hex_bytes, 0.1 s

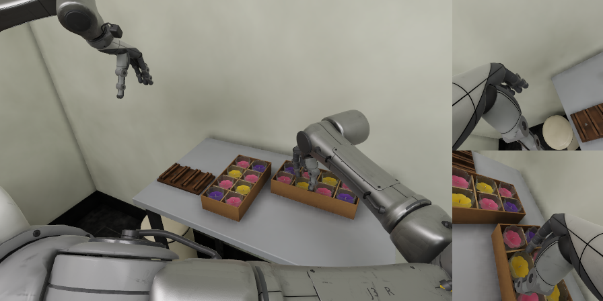R 190 479 610, 0 100 0, -29 0 96, 33, tips 13 14 134, 16 79 136, 7 48 71, -11 45 63. L -274 225 751, 0 100 0, -33 0 -94, 104, tips 9 10 133, 25 -112 135, 6 -113 135, -11 -113 131. Base. Camera 1339, -3 52 85, 100 6 0

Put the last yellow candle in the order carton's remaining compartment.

8008007D8800800800A587FF7E38008008227FF800800800800800800800800800800800800000800800800800800800800800800800800800800800800
